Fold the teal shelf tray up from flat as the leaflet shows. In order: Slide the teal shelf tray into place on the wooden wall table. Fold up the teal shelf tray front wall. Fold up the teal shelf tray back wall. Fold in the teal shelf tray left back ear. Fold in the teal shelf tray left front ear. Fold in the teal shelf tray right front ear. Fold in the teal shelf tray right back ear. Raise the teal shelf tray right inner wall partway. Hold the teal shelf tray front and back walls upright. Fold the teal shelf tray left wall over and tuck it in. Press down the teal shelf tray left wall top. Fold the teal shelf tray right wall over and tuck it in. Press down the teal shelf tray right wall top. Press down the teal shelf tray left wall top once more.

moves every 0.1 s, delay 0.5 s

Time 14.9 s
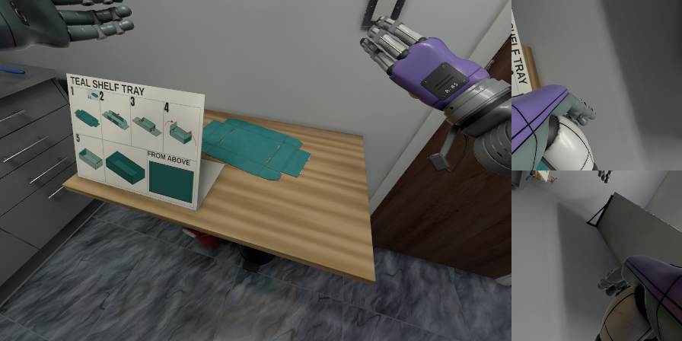C546 R562535352511511599423438516096t515488623i521606624m504606625r488607622e618560243 L454505332588488546539465415096t515512623i521394624m504394625r487393622e392565259 E500546

R473530503478511523500e471514525
R471527499479509519500e472511524
R470523496481507515500e474508521
R470519493482506513500e476506520
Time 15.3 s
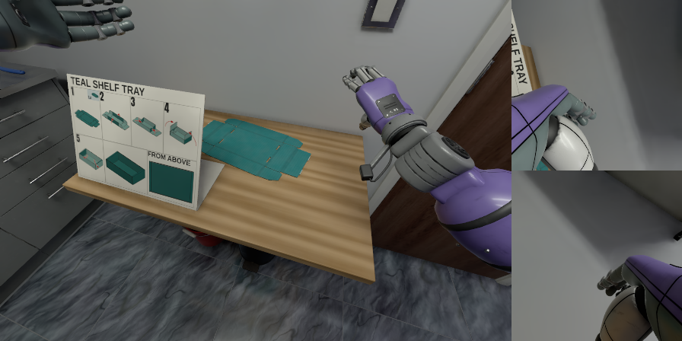C546 R555563359510557581472423557096t515488623i521606624m504606625r488607622e604576253 L454506332588488546539465415096t515512623i521394624m504394625r487393622e392565259 E500546

R471515491484505511500e477504518
R475512491486504508500e481502515
R478509491488503506500e483501512
R482507492490502504500e486500510
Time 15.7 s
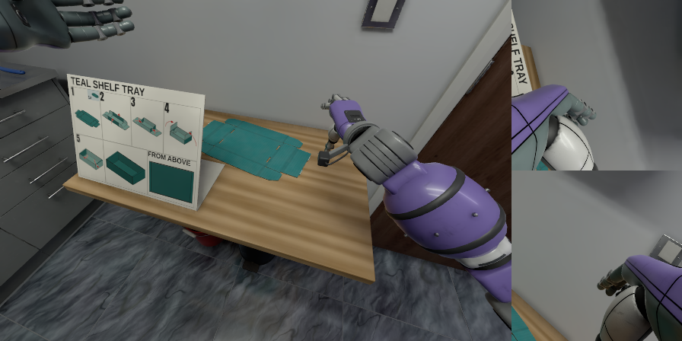C546 R543578359498581558504442581096t515488623i521606624m504606625r488607622e592581263 L454506332588488546539465415096t515512623i521394624m504394625r487393622e392565259 E500546

R487505493493501503500e490500507
R492503496496501502500
R496502498498500501500
hold
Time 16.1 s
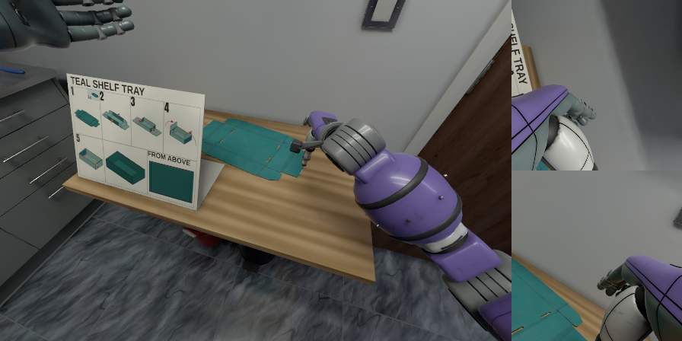C546 R531584355488591540517463591096t515488623i521606624m504606625r488607622e584582269 L454505332588488546539465415096t515512623i521394624m504394625r487393622e392565259 E500546

hold
R500499500
hold
R497504505499500500500t500501500i500499500r500497500
